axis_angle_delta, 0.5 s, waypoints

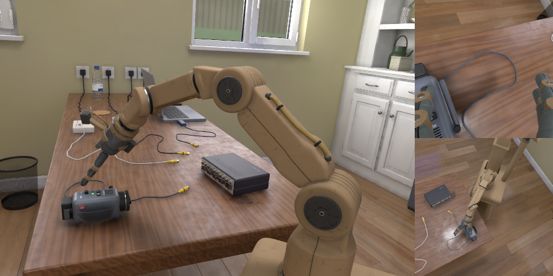R 586 -49 108, 67 1 -75, 38 -87 33, 106, tips 0 -62 123, 10 62 123, -10 62 123. Camera 63 483 402, 38 -88 -30, -91 -41 6

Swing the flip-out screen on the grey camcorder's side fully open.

position: 1.8 -1.2 -1.7; rotation: -0.76 -0.62 -0.16 0.4; thumb: 0.0 -0.1 0.0; index: 0.0 0.0 0.0; middle: 0.0 0.0 0.0
